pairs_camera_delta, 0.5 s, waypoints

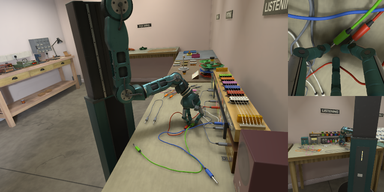R 256 130 898, 17 90 39, -89 -3 46, 26, tips 0 -22 152, 17 10 152, -19 11 152. Base. Camera 505, -10 -92 -38

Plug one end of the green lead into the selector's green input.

position x=-3 y=+6 z=-7 rotation rx=-0.1 ry=-0.1 rz=+0.3 grip=+8 thumb thumb_x=+0 thumb_y=+0 thumb_z=+0 index index_x=+11 index_y=+6 index_z=+3 middle middle_x=+0 middle_y=+0 middle_z=+0 | base forward=+0 left=+0 turn_left=+0.0
